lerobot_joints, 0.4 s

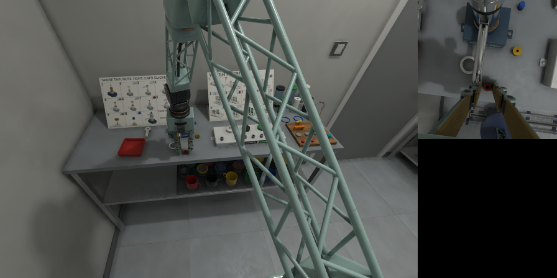R joints -20 44 108 0 28 20, 730 258 29, 0 0 -100, 0 -100 0, 36. Torso joints 143. Camera 62 201 737, 72 -8 -69, -10 -99 0
{"j1.pos": -20.2, "j2.pos": 44.5, "j3.pos": 107.8, "j4.pos": 0.2, "j5.pos": 27.7, "j6.pos": 20.1, "grip.pos": 20, "t1.pos": 142.9}

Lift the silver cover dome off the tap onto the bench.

{"j1.pos": -20.2, "j2.pos": 40.1, "j3.pos": 107.0, "j4.pos": 0.2, "j5.pos": 32.6, "j6.pos": 20.2, "grip.pos": 20, "t1.pos": 143.0}
